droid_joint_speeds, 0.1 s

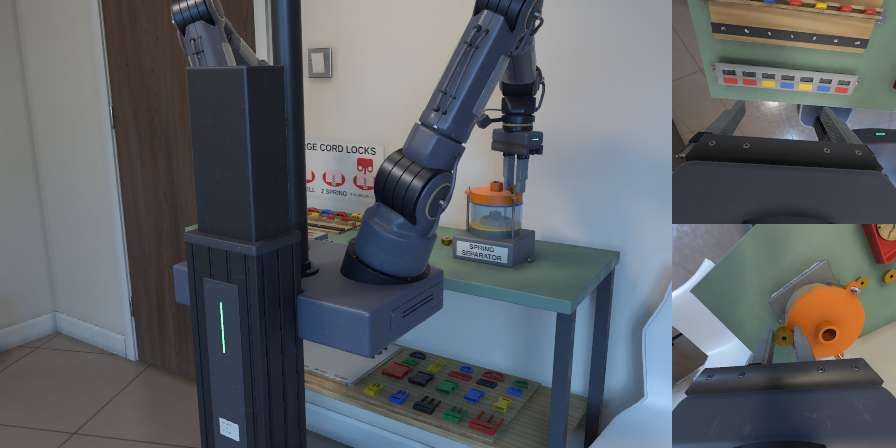R joints 7 16 11 103 -26 65 -136, 425 -248 176, 0 0 -100, 48 88 0, 27. L joints 11 0 -16 106 -19 66 -20, 332 415 197, 0 0 -100, 0 -100 0, 110. Torso joints 479. Base. Camera -914 -741 442, 78 57 -24, 58 -81 -2

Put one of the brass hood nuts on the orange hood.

[-0.22, -0.01, -0.28, -0.01, 0.07, -0.03, 1.99, 0.81, 0.00, 0.00, 0.00, 0.00, 0.00, 0.00, 0.00, 0.00, 0.000, 0.000, 0.000, 0.00]
